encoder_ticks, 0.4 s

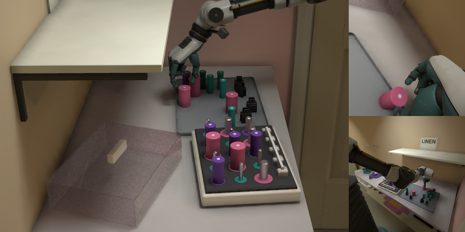R joints 7 53 59 70 -44 -26, 395 -647 81, 0 0 -100, 99 -12 0, 27, tips 15 18 124, 15 76 125, 6 43 74, -10 41 66, -21 39 59. Torso joints 435. Base. Camera 1256 706 826, -46 -75 -47, -85 53 -3
2126,2655,2719,2845,1551,1748,27,15,18,124,15,76,125,6,43,74,-10,41,66,-21,39,59,435,0,0,2048

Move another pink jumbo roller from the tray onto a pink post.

2178,2617,2636,2846,1555,1674,5,15,25,124,15,66,125,6,43,73,-10,40,65,-21,39,59,435,0,0,2048
